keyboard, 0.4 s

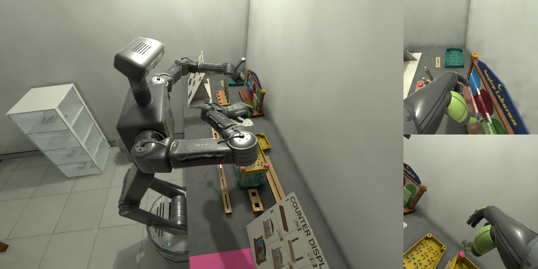R 162 645 774, 52 83 19, 78 -55 29, 39, tips 15 20 124, 23 74 125, 7 74 125, -10 40 66, -21 39 59. L 256 746 1273, 68 73 -7, 7 -17 -98, 47, tips 14 -4 124, 15 -88 125, 6 -45 64, -10 -42 58, -22 -41 52. Base. Camera 925, -6 69 72, 100 8 0

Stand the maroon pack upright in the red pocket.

L> d13 f2 w2 k2 x15 thumb 0 -1 1
